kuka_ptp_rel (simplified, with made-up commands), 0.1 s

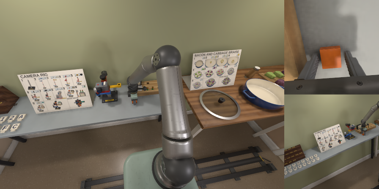R joints 5 45 23 105 -28 36 125, 539 111 13, 0 0 -100, -100 1 0, 52. Torso joints 533. Base. Camera 8 137 721, 64 -11 -76, -17 -99 0

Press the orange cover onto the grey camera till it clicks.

PTP_REL {A1 0.03, A2 -0.04, A3 0.05, A4 -0.05, A5 0.05, A6 0.12, A7 -0.06}
GRIP(11.8)
